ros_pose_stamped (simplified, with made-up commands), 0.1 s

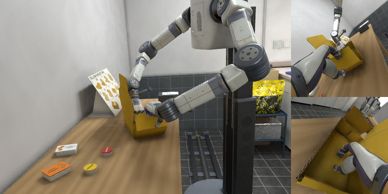R 457 -35 818, 3 1 -100, -8 100 0, 35, tips 15 22 124, 24 71 126, 6 71 125, -10 40 66, -21 39 59. L 422 190 910, 13 -56 -82, -8 82 -57, 44, tips 15 -17 124, 24 -77 125, 7 -76 125, -10 -40 66, -22 -39 60. Base. Camera 633 1199 1275, -17 -96 -24, -98 19 -7
right_pose: {position: {x: 0.4574, y: -0.0345, z: 0.8179}, orientation: {x: -0.041, y: 0.999, z: 0.002, w: 0.016}}
right_gripper: {position: 0.0347}
right_thumb: {thumb_x: 0.0151, thumb_y: 0.0215, thumb_z: 0.1244}
right_index: {index_x: 0.0236, index_y: 0.0712, index_z: 0.1256}
right_middle: {middle_x: 0.0062, middle_y: 0.0713, middle_z: 0.1252}
right_ring: {ring_x: -0.0099, ring_y: 0.0401, ring_z: 0.0661}
right_little: {little_x: -0.0215, little_y: 0.0390, little_z: 0.0593}
left_pose: {position: {x: 0.4215, y: 0.1903, z: 0.9102}, orientation: {x: -0.055, y: 0.952, z: -0.299, w: 0.049}}
left_gripper: {position: 0.0445}
left_thumb: {thumb_x: 0.0152, thumb_y: -0.0170, thumb_z: 0.1238}
left_index: {index_x: 0.0238, index_y: -0.0765, index_z: 0.1252}
left_middle: {middle_x: 0.0066, middle_y: -0.0765, middle_z: 0.1249}
left_ring: {ring_x: -0.0099, ring_y: -0.0402, ring_z: 0.0661}
left_little: {little_x: -0.0217, little_y: -0.0394, little_z: 0.0596}
base: {forward: 0.0000, left: 0.0000, turn_left: 0.000}

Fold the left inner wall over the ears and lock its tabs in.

right_pose: {position: {x: 0.4563, y: -0.0375, z: 0.8109}, orientation: {x: -0.041, y: 0.999, z: -0.001, w: 0.015}}
right_gripper: {position: 0.0377}
right_thumb: {thumb_x: 0.0151, thumb_y: 0.0193, thumb_z: 0.1247}
right_index: {index_x: 0.0234, index_y: 0.0738, index_z: 0.1263}
right_middle: {middle_x: 0.0062, middle_y: 0.0711, middle_z: 0.1249}
right_ring: {ring_x: -0.0100, ring_y: 0.0403, ring_z: 0.0657}
right_little: {little_x: -0.0210, little_y: 0.0385, little_z: 0.0591}
left_pose: {position: {x: 0.4254, y: 0.1565, z: 0.9049}, orientation: {x: -0.056, y: 0.952, z: -0.299, w: 0.048}}
left_thumb: {thumb_x: 0.0153, thumb_y: -0.0166, thumb_z: 0.1238}
left_index: {index_x: 0.0239, index_y: -0.0768, index_z: 0.1252}
left_middle: {middle_x: 0.0072, middle_y: -0.0762, middle_z: 0.1249}
left_ring: {ring_x: -0.0099, ring_y: -0.0404, ring_z: 0.0653}
left_little: {little_x: -0.0216, little_y: -0.0394, little_z: 0.0597}
base: {forward: 0.0000, left: -0.0001, turn_left: 0.000}
